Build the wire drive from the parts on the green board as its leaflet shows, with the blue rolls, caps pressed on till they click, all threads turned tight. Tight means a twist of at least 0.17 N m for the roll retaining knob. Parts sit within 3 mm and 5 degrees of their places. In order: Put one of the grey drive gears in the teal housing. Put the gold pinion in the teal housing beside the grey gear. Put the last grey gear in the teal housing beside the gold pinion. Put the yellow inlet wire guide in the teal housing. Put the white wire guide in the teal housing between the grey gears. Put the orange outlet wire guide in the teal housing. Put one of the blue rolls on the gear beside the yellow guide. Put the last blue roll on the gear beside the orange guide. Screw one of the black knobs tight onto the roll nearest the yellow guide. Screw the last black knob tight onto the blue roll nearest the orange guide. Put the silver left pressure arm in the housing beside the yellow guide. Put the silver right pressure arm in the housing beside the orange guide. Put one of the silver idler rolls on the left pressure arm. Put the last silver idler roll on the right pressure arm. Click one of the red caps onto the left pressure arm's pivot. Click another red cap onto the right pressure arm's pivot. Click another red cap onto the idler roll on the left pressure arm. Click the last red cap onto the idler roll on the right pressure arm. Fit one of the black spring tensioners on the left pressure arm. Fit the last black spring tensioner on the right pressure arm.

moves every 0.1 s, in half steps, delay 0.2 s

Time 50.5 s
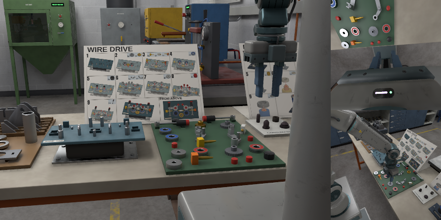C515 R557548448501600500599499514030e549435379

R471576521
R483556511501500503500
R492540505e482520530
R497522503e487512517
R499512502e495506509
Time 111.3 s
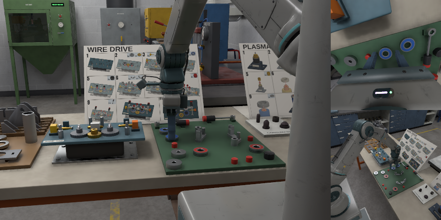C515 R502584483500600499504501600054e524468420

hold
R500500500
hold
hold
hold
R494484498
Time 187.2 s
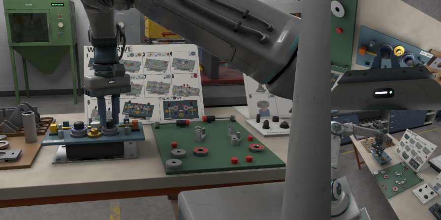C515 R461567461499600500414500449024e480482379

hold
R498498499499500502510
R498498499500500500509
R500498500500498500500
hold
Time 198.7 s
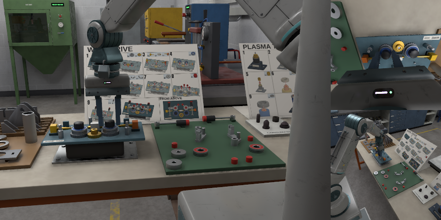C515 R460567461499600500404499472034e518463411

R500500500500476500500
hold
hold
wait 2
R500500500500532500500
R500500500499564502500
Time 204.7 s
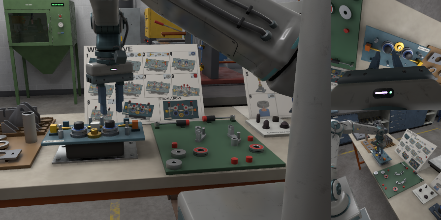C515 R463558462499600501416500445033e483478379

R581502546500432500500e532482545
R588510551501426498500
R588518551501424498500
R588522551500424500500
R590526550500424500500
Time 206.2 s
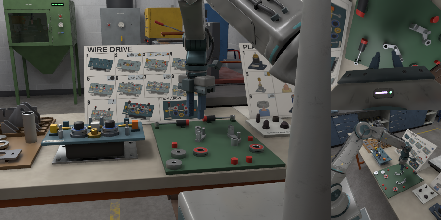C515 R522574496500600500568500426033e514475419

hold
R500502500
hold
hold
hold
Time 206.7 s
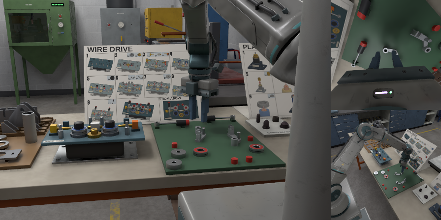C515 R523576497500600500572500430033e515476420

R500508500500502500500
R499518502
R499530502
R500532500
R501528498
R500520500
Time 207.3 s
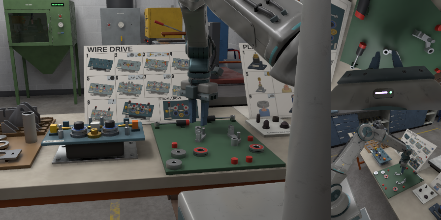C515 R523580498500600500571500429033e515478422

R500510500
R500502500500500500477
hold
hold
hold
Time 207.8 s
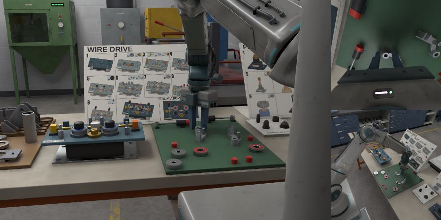C515 R523584498500600500571500429024e515480423

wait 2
R494484498500502500500
R486468497500506500500
R471454491500512500500
R456448487500516500500e474482468
R434440481498522499500
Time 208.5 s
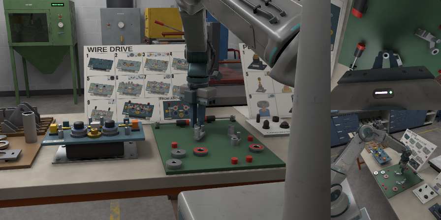C515 R522581497500600500569500428018e514478421

R417434477498530499500
R401442473500536500500
R390454468500540500500
R382466467500542500500
R380474467500544500500
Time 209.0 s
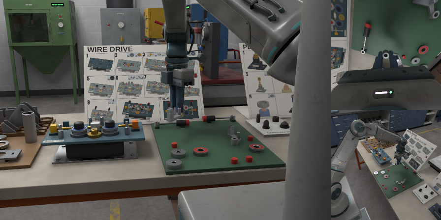C515 R504566492500600500551500414018e506473411

R380482467500544500500e450528464
R380488467500544500500e450536468
R379496469500544500500
R384502468500544500500
R399506472499538502500
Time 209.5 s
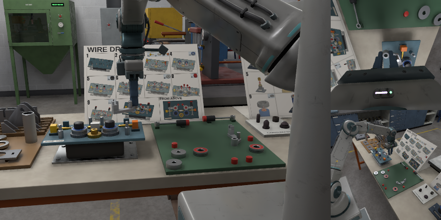C515 R472559483500600500514500401018e493479401

R417506477501530503500
R440504483501522503500
R457504488500516500500
R479506494500510500500
R494506498
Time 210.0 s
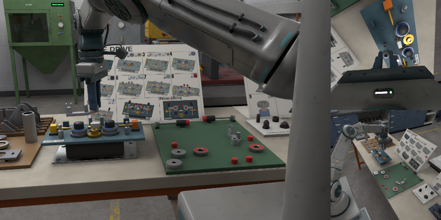C515 R447560476500600501482500402018e486488398

hold
R502500501
hold
R500500500
hold
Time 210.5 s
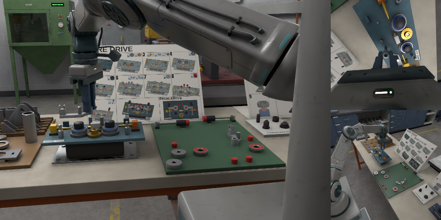C515 R444561475500600501478500402018e485489398

hold
R502506501
R502512501
R502514501
R500514500
R500518500
R500520500
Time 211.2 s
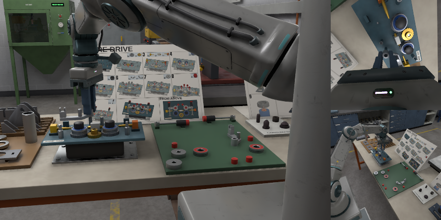C515 R445564475500600500478500402018e484490398

hold
hold
hold
R500500500
R500502500
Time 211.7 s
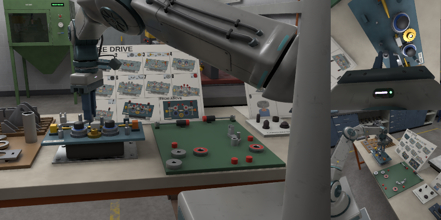C515 R444567475500600500478500402018e484492398

R500512500
R500522500
R500522500
R500516500
hold
hold
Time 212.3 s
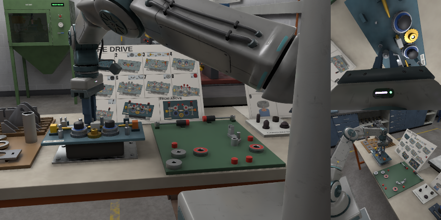C515 R444571475500600500478500402018e483493398

R500502500500500500510
R500502500500500500507
hold
hold
hold
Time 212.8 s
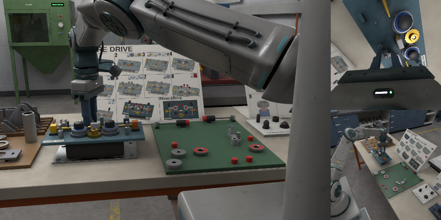C515 R444572475500600500478500402027e483494399

hold
R502492501
R502482501e500496496
R500470500e500494496
R501464498500498500500
R511458498500494500500
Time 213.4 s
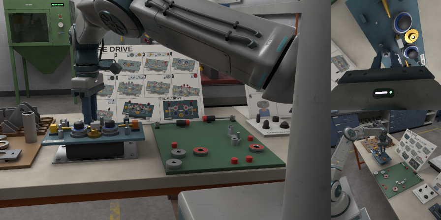C515 R445569476500600500478500402025e483493398

R527456497500488500508
R544460498500476500500
R565468497500464500500
R589480496498452499500
R609490495498442499500
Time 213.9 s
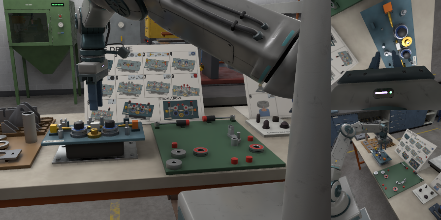C515 R451559475500600501491501400033e486485396

R622500495500436500500e542436491
R629506494500432500500
R631514493500428500500
R633518495500428500500
R633522495501428498500
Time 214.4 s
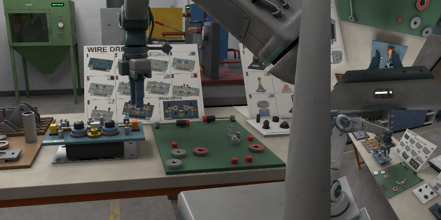C515 R481558474499600500545501411033e496468393

R631524495499428497500
R630526492498428499500e563472526
R629528494500430500500
R624532494500432500500
R618536494500436500500
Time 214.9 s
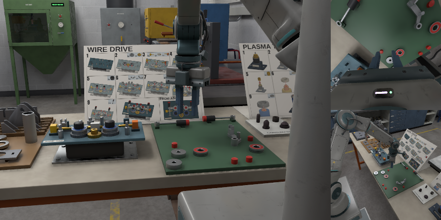C515 R516565472499600500590501457033e514457399

R602536496500446500500
R581530497501456498500
R557524496501468498500
R537520497500478500500
R520514499
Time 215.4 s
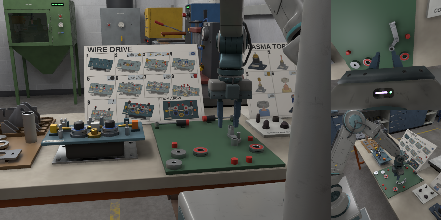C515 R543573471500600500600500506033e530454408

R506508500
R500504500
hold
hold
R500500500
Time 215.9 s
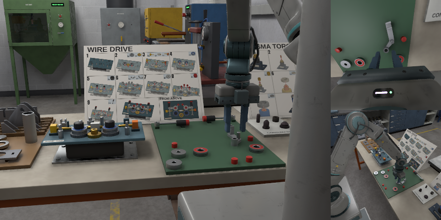C515 R546576471500600500599500512033e534455411

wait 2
R500508500
R502518501
R502528501
R500532500
R498528499
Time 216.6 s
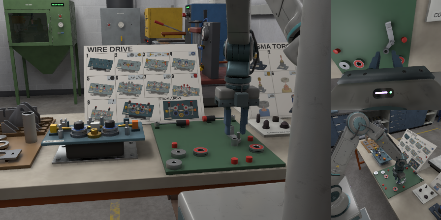C515 R546578471500600500599500512033e534456412

R500518500
R502510501
R500504500500500500477
R500500500
hold
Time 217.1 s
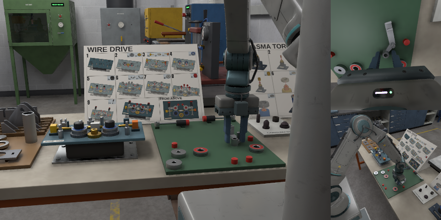C515 R547584471500600500599500512033e533459415

hold
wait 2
R498492499
R494484500500504500500
R483474500500510500500
R469468503501516498500
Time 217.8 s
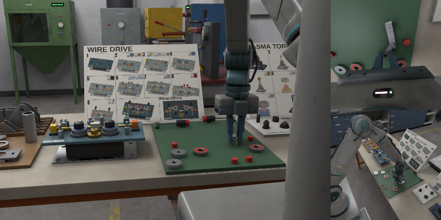C515 R546583471500600500599500512018e533459415

R447464503501526498500e456494470
R428460504500538500500
R405458507500550500500
R390460507500558500500
R378462506500564500500
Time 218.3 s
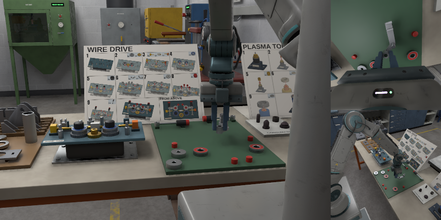C515 R533574472500600500599500487018e525456408

R373464507500568500500
R370466508500570500500e427532466
R369470507500570500500e430538471
R366474508500570500500e434544477
R368478509502570501500e438550483
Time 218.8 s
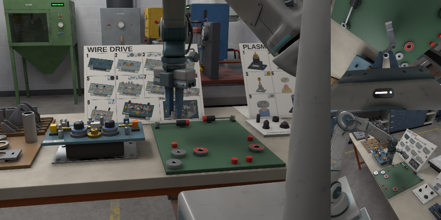C515 R500564474500600500574500433018e508461398

R370488508502570501500e442558489
R373494507502568501500e447564499
R388500506499560502500
R408504505499550502500
R434506505502538501500
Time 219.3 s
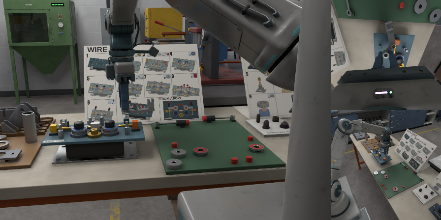C515 R466560476500600500521500402018e491475395

R454504504502526501500
R476504501
R495506502499504502500
hold
hold
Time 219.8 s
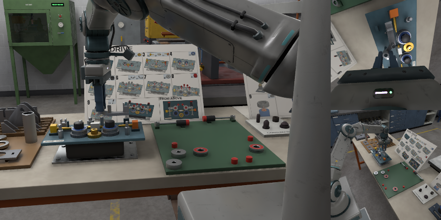C515 R452562476500600500496500400018e486485397

hold
hold
R500500500
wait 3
R500502500
R500508500
R500512500
R503514499
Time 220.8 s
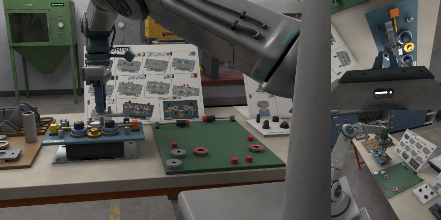C515 R452562476499600500496500400018e486486397

R503516499
R500518500
R500512500
hold
hold
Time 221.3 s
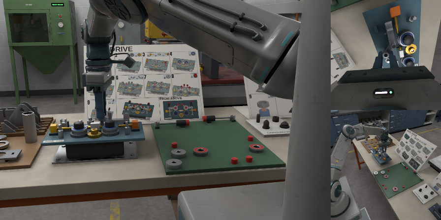C515 R452567476499600500496500400018e486487397

R500512500
R500524500
R500524500
R500514500
R500506500
hold
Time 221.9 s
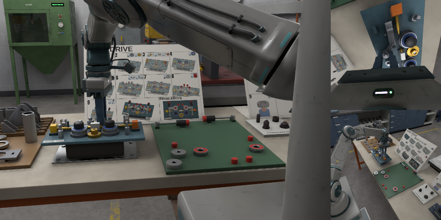C515 R452571476499600500496500400018e485489398

hold
R500502500500502500510
R500502500500500500507
R502500501500500500500
hold
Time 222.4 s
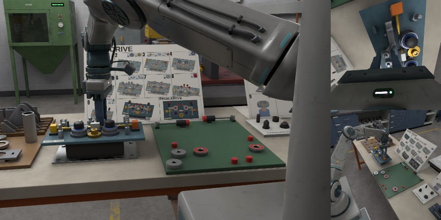C515 R452572476499600500495500400027e485489398

hold
hold
R501492498
R501484498
R500472500
R501466498500498500500
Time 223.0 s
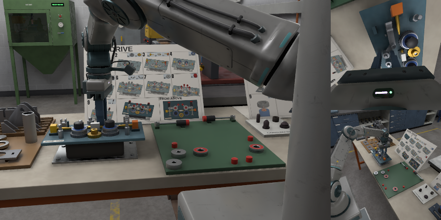C515 R453571476499600500496500400025e485489398

R507460494500492500500e502482488
R513456488500486500529
R524458481500476500500
R536468473500466500500
R549482461500452500500
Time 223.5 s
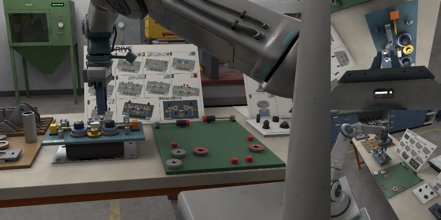C515 R454562475499600500501500400034e486484395

R559492452500440500500
R568502447501432498500
R574510443499428497500
R575518439498426499500
R575524439500424500500
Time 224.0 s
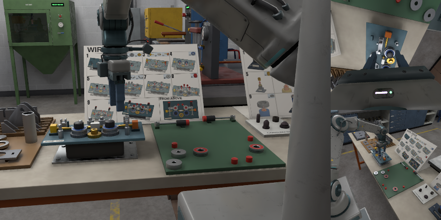C515 R467558465499600501546501411054e493468386

R576528441500424500500e548450482
R574530441499426497500
R573536443499428497500
R568540445500432500500
R558538454500442500500
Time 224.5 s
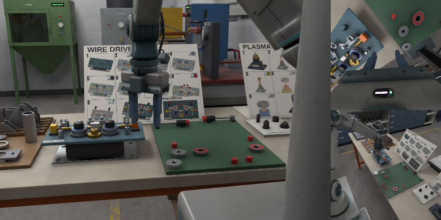C515 R487564449500600500592500460054e506453381

R549534463498452499500
R533528474498466499500
R522522483500478500500
R510514491500488500500
R505508498
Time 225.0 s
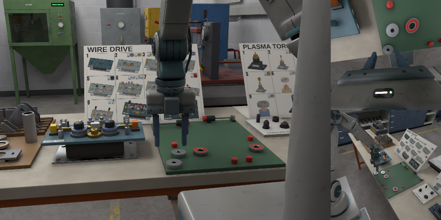C515 R501574438500600500600500508054e516448383

R502504501
R500502500
hold
hold
hold
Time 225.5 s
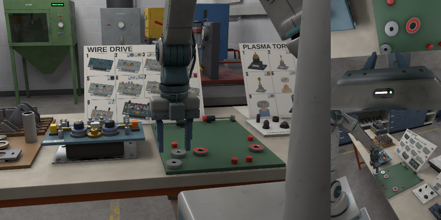C515 R503576437500600500599500513054e516448384

R500508500
R498520499
R500534500
R500542500
R501536498
R500524500
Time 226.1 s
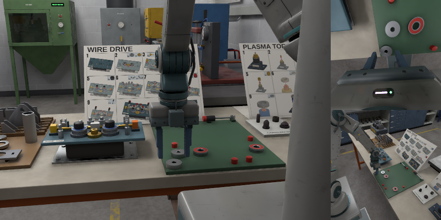C515 R502580437500600500599500513054e514450387

R500512500
R500504500500500500476
hold
R500500500
hold
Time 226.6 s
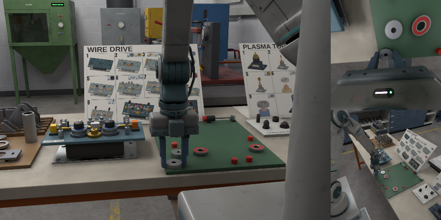C515 R502586437500600500599500513039e512453390

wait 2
R492486505
R481470510
R468452516
R454442525e490494466
R433432534e482500469
R415428542
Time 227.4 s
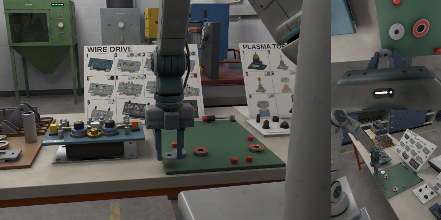C515 R500582438500600500599500513039e512451387

R403434551
R396448554
R388460558502500501500
R386472557
R388486558
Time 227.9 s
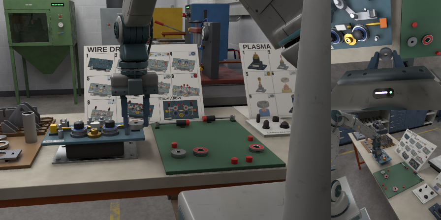C515 R479564449500600500599500513039e505455384

R393500555
R407510548
R425514540
R444514528
R464514521
